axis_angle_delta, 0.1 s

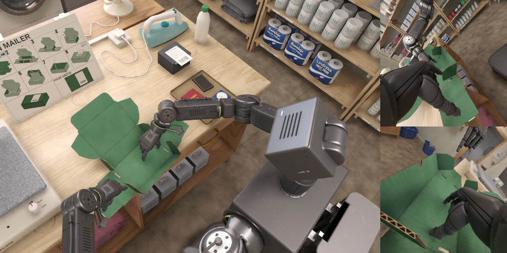R 520 10 874, 1 1 -100, 2 100 1, 45, tips 13 0 104, 13 79 106, 5 36 62, -8 34 56, -18 33 50. L 447 240 957, 9 -6 -99, -4 100 -6, 60, tips 13 10 103, 13 -88 104, 5 -37 62, -8 -34 56, -18 -33 50. Base. Camera 80 405 1945, 32 -46 -83, -74 -66 9

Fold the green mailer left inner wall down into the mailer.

right position: -0.1 0.0 -1.0; rotation: -0.72 0.56 -0.41 0.6; gripper: 3.0; thumb: 0.4 0.8 0.1; index: 0.0 -0.1 0.0; middle: 0.0 0.0 0.0; ring: 0.0 0.0 0.0; little: 0.0 0.0 0.0
left position: -1.0 2.4 -0.8; rotation: 0.20 -0.93 -0.29 8.5; gripper: 6.0; thumb: 0.0 0.0 0.0; index: 0.0 -0.1 0.0; middle: -0.1 0.0 0.0; ring: 0.0 -0.1 -0.1; little: 0.0 0.0 -0.1
base: 0.0 0.0 0.0
